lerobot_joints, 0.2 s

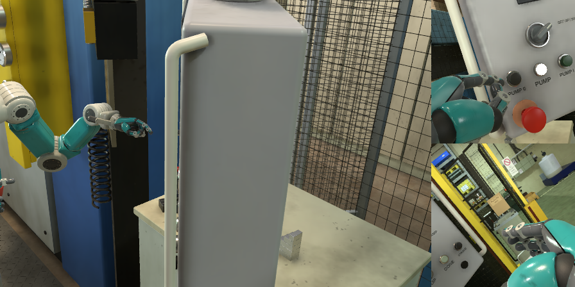R joints 8 -6 -22 135 -8 -49 92, 354 1 1299, 58 81 6, 81 -59 4, 63, tips 10 -8 81, 14 69 82, 3 70 83, -8 70 80, -19 69 68. L joints -16 22 63 135 58 -56 25, 259 361 1264, 81 -16 -57, -52 -63 -57, 0, tips 22 -52 62, 19 -72 80, 4 -27 42, -6 -25 39, -14 -25 36. Torso joints 587. Camera 1132 -231 1746, -65 64 -42, 69 73 5
{"right_j1.pos": 7.7, "right_j2.pos": -6.3, "right_j3.pos": -22.5, "right_j4.pos": 134.5, "right_j5.pos": -7.7, "right_j6.pos": -48.5, "right_j7.pos": 91.7, "right_grip.pos": 100, "right_thumb_x.pos": 9.8, "right_thumb_y.pos": -7.6, "right_thumb_z.pos": 81.3, "right_index_x.pos": 13.9, "right_index_y.pos": 69.4, "right_index_z.pos": 82.1, "right_middle_x.pos": 2.6, "right_middle_y.pos": 69.8, "right_middle_z.pos": 82.7, "right_ring_x.pos": -8.3, "right_ring_y.pos": 70.1, "right_ring_z.pos": 80.3, "right_little_x.pos": -18.6, "right_little_y.pos": 68.6, "right_little_z.pos": 67.6, "left_j1.pos": -16.1, "left_j2.pos": 21.8, "left_j3.pos": 62.7, "left_j4.pos": 134.9, "left_j5.pos": 58.0, "left_j6.pos": -56.4, "left_j7.pos": 24.8, "left_grip.pos": 0, "left_thumb_x.pos": 22.0, "left_thumb_y.pos": -51.7, "left_thumb_z.pos": 62.3, "left_index_x.pos": 19.2, "left_index_y.pos": -72.5, "left_index_z.pos": 79.9, "left_middle_x.pos": 3.9, "left_middle_y.pos": -26.8, "left_middle_z.pos": 41.8, "left_ring_x.pos": -6.2, "left_ring_y.pos": -24.6, "left_ring_z.pos": 38.5, "left_little_x.pos": -14.1, "left_little_y.pos": -25.0, "left_little_z.pos": 35.6, "t1.pos": 587.1}

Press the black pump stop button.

{"right_j1.pos": 7.6, "right_j2.pos": -6.3, "right_j3.pos": -22.5, "right_j4.pos": 134.6, "right_j5.pos": -7.7, "right_j6.pos": -48.5, "right_j7.pos": 91.7, "right_grip.pos": 100, "right_thumb_x.pos": 9.8, "right_thumb_y.pos": -7.6, "right_thumb_z.pos": 81.3, "right_index_x.pos": 13.9, "right_index_y.pos": 69.4, "right_index_z.pos": 82.1, "right_middle_x.pos": 2.6, "right_middle_y.pos": 69.8, "right_middle_z.pos": 82.7, "right_ring_x.pos": -8.3, "right_ring_y.pos": 70.0, "right_ring_z.pos": 80.3, "right_little_x.pos": -18.6, "right_little_y.pos": 68.6, "right_little_z.pos": 67.6, "left_j1.pos": -12.5, "left_j2.pos": 22.5, "left_j3.pos": 55.0, "left_j4.pos": 137.8, "left_j5.pos": 40.5, "left_j6.pos": -58.7, "left_j7.pos": 28.4, "left_grip.pos": 0, "left_thumb_x.pos": 21.7, "left_thumb_y.pos": -51.8, "left_thumb_z.pos": 62.0, "left_index_x.pos": 19.0, "left_index_y.pos": -73.0, "left_index_z.pos": 80.2, "left_middle_x.pos": 3.9, "left_middle_y.pos": -26.4, "left_middle_z.pos": 42.4, "left_ring_x.pos": -6.3, "left_ring_y.pos": -24.6, "left_ring_z.pos": 38.4, "left_little_x.pos": -14.5, "left_little_y.pos": -24.7, "left_little_z.pos": 36.1, "t1.pos": 587.1}
